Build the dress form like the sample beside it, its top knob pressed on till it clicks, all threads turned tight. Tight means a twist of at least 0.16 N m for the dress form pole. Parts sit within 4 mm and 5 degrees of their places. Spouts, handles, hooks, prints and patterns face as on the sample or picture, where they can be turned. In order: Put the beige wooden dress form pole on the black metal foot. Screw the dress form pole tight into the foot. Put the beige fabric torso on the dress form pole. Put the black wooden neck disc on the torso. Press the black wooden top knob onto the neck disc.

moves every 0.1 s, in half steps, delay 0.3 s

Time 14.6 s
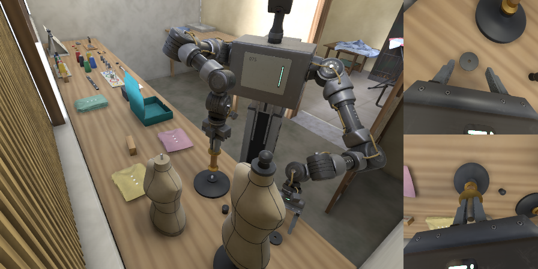C536 R517652433500600501572501431015e480560474 L575691371470582451415500552072e659641413

R501534498
R500524500
R500514500
R500510500
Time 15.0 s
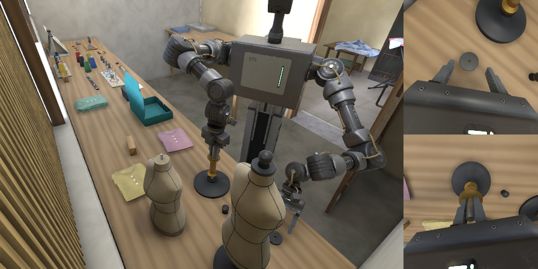C536 R517661432500600501572501431015e480566472 L575691371470582451415500552072e659641413

hold
hold
hold
R502502501500516500500
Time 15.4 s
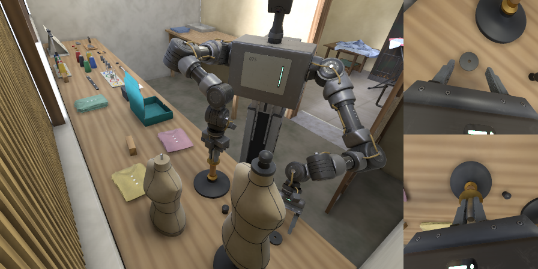C536 R517663432500600500572500431016e480567472 L575691371470582450415500552072e659641413

R502502501500536500500
R500502500500570500500
R500502500502600501500
R500502500501616503500e496516498
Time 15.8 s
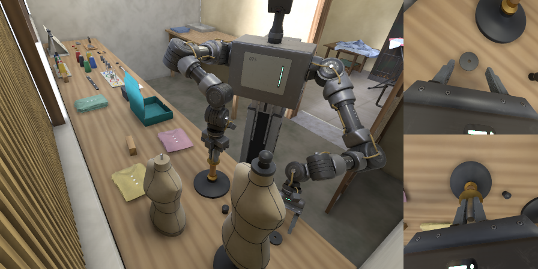C536 R517663432500600500567500426015e479568472 L575691371470582451415500552072e659641413

R500502500501620503500e503498499
R500502500502622501500
R502502501501622503500e505494498
R502502501502622501500e505494498
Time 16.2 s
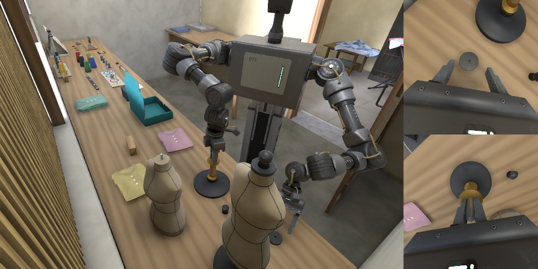C536 R517663432500600500508500400015e478571472 L575691371470582450415500552072e659641413

R502502501502620501500e508492497
R502502501502620501500e505496498
R502502501502620501500e506500496
R502502501502622501500e505494498
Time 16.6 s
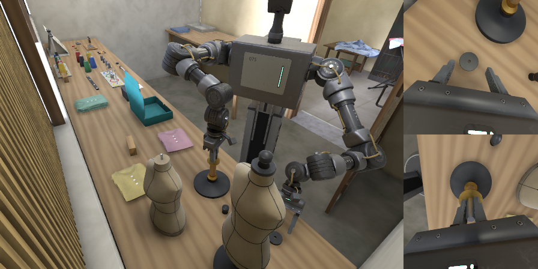C536 R517663432500600500432500427015e478571473 L575691371470582450415500552072e659641413

R502502501502620501500
R502502501502620501500e505496498
R502502501502622501500e503498499
R502502501502624501500e505494498
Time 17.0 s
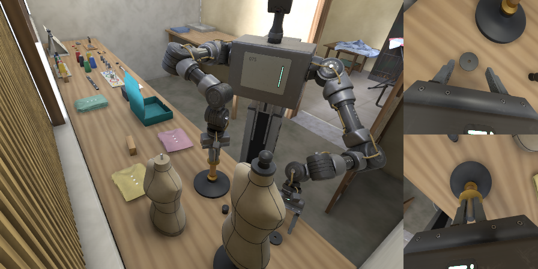C536 R517663432500600500400500500015e478571472 L574691371470582450415500552072e659641413

R502502501502622501500e503498499
R502502501502620501500e503502497
R502502501502622501500e503496499
R502502501502622501500e500498500
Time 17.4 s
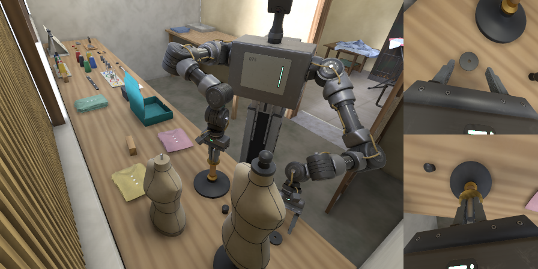C536 R517663432500600500432500573015e478571472 L575691371470582451415500552072e659641413

R502502501502622501500e504490500
R502502501500622500500
R502502501500620500500e501506498
R502502501500622500500e503496499
